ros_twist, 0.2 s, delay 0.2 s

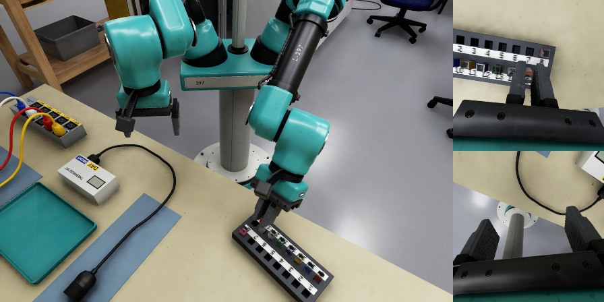R 636 -256 993, 0 0 -100, 0 -100 0, 94. L 809 -25 886, 40 -36 -84, -77 -64 -9, 12. Camera 1111 -129 1412, -68 5 -73, 7 100 1

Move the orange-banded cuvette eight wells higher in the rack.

right_twist: {linear: {x: 0.000, y: 0.000, z: 0.000}, angular: {x: 0.00, y: 0.00, z: 0.00}}
right_gripper: {position: 0.094}
left_twist: {linear: {x: 0.000, y: 0.003, z: 0.000}, angular: {x: 0.00, y: 0.00, z: 0.00}}
left_gripper: {position: 0.000}
